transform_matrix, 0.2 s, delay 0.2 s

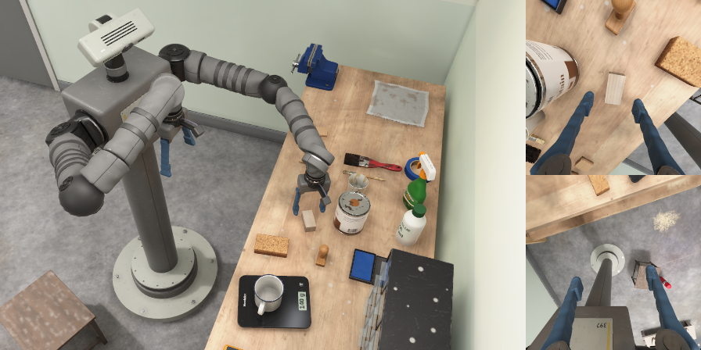R 327 -94 324, 0 0 -100, 16 -99 0, 124. L 673 139 68, 0 -1 -100, -75 -66 0, 78. Camera 1019 -750 1344, -33 55 -76, 84 55 3
right matrix: 0.988 0.158 -0.001 0.327 0.158 -0.988 0.001 -0.094 0.000 -0.001 -1.000 0.324; gripper: 0.124
left matrix: 0.665 -0.747 0.000 0.673 -0.747 -0.665 -0.006 0.139 0.005 0.004 -1.000 0.068; gripper: 0.078

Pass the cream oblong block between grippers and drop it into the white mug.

right matrix: 0.988 0.158 -0.001 0.327 0.158 -0.988 0.002 -0.094 0.000 -0.002 -1.000 0.324
left matrix: 0.665 -0.747 0.002 0.673 -0.747 -0.665 -0.004 0.139 0.004 0.001 -1.000 0.062
